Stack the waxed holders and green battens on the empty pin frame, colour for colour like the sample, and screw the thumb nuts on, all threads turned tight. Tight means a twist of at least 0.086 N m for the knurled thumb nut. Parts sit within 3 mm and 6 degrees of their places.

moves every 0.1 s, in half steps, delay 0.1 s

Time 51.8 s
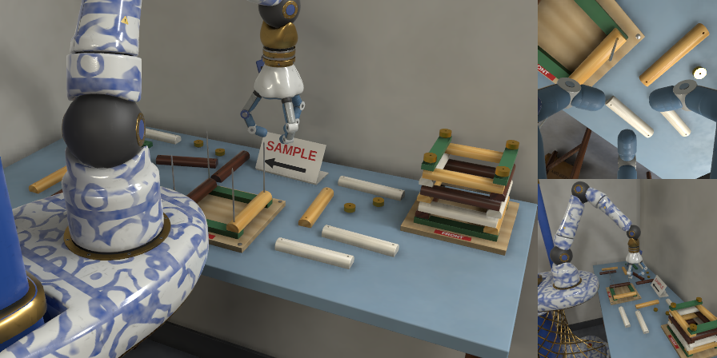C527 R510619533500600500600500497043t500471632i525515632m475514632e455512499

R594544559502434501500
R589560555502438501500
R587568554503440499500
R585570554503440499500
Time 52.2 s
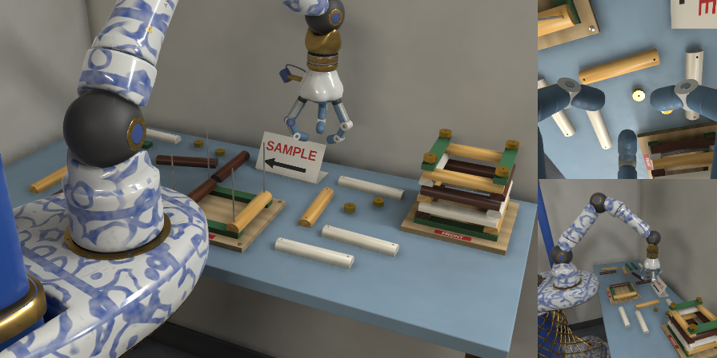C527 R529630545499600499590502543043t500470632i526515632m474515633e472527510

R585570554504442499500
R583570553504442499500
R577570549503446497500
R563570540503456497500
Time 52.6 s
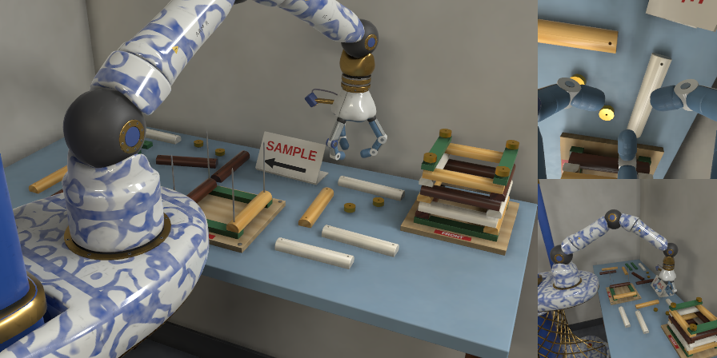C527 R547644556498600499564502577043t500470632i526515632m474515633e489549516

R540560524504472499500
R520548511503488499500
R505526504
hold
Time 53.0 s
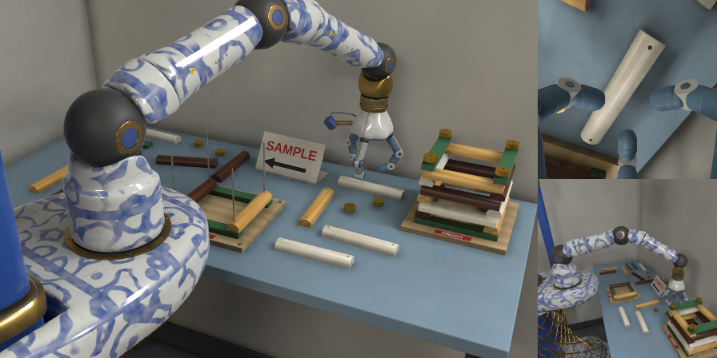C527 R554656560499600499550501587043t500470632i526515632m474515633e494561516

hold
R500500500
R500504500
R508518494
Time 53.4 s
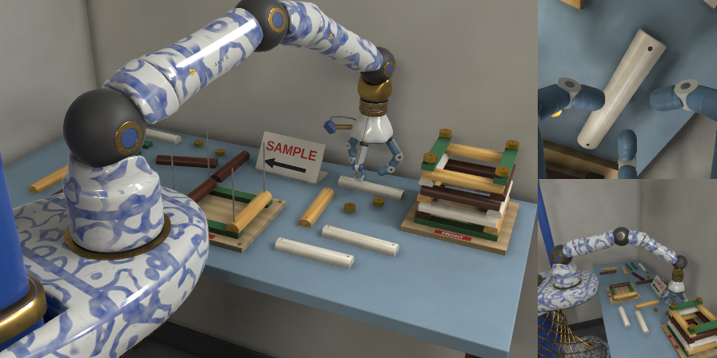C527 R554656560499600500550500587043t500470632i526515632m474515633e494561516

R514534490
R511540491
R506532496
R503518497
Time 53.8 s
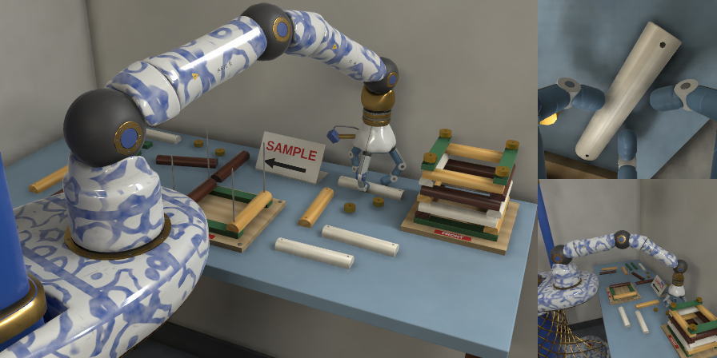C527 R556663559499600500550501587043t500470632i526515632m474515633e497566516

R503506499
hold
hold
Rt500506500i496498500m504498500
hold
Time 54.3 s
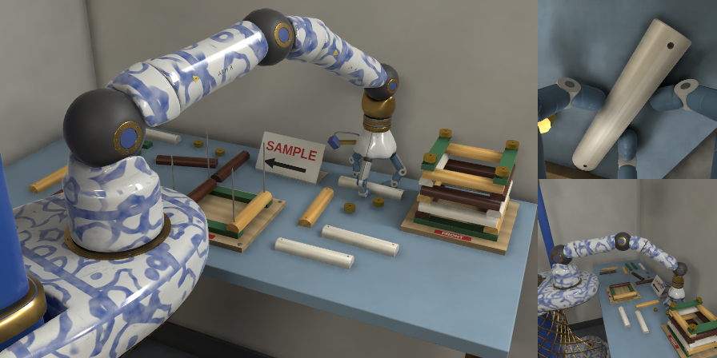C527 R557664559500600500550500587041t500472632i525515632m476514632e497567516

Rt500502500
Rt500498500i496497500m499500500
Rm498500500
Ri496497500
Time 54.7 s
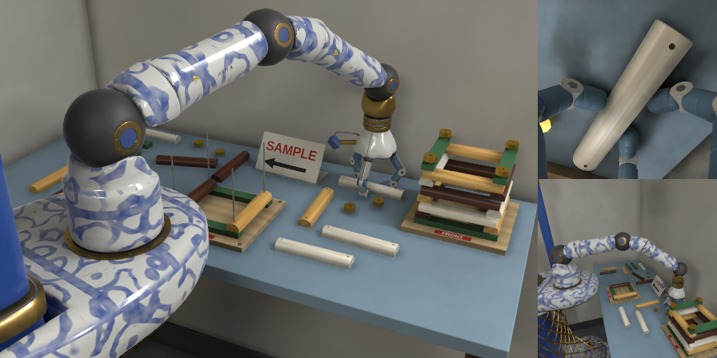C527 R557664559499600500550500587037t500472633i522514633m477514632e497567516

Rt500502500i500499500m501499500
Rt500504498i498498498m504497498
Rt500506497i497497497m506496497
Rt500505498
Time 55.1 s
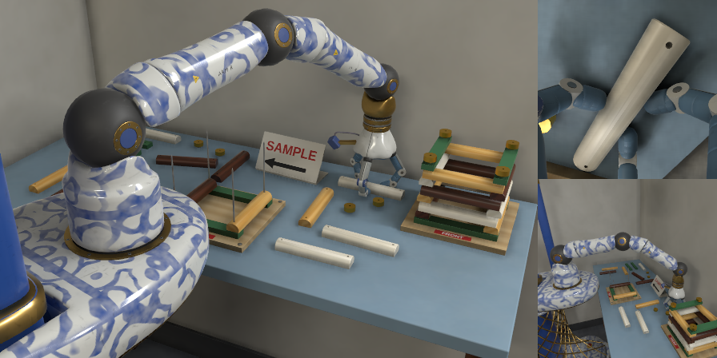C527 R557664559499600500550501587034t500472632i519513632m479513631e497567516

R500490500i496496498m503497499
R500476500t500505499i497496499
R496452499
R492424499t500505498e479446499
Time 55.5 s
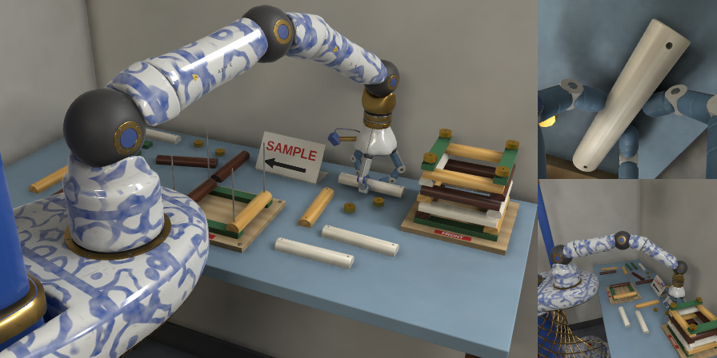C527 R557659559499600500550500587032t500472633i518512632m481513631e496563516

R471408499500498500500
R440408497
R415416495499498502500
R397426493499498502500
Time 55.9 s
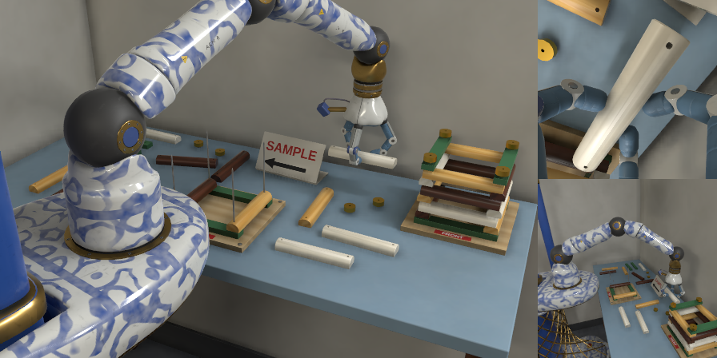C527 R546641558500600501549499587032t500473633i518512632m481513631e486543515

R389438492497496501500i499495498m501496499
R384444493
R382446494497498501500
R382448492499498502500
